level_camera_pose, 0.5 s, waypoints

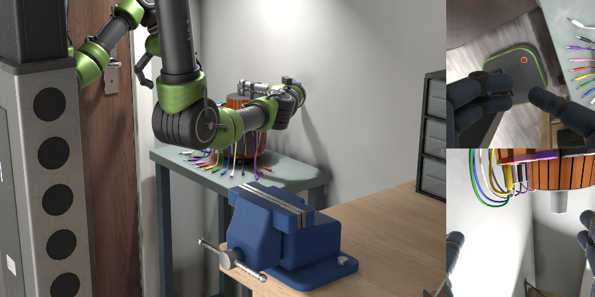R 114 454 1873, -32 -1 95, -95 1 -32, 122, tips 0 -70 146, 12 69 148, -12 69 148. L -179 463 1876, -19 98 -4, 97 19 13, 13, tips 0 16 130, 12 -14 131, -12 -14 131. Base. Camera 672, 0 32 95, 100 1 0
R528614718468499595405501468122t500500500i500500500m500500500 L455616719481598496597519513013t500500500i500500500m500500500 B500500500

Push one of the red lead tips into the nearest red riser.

R528618707482517597405522478080t500523499i500477499m500479499
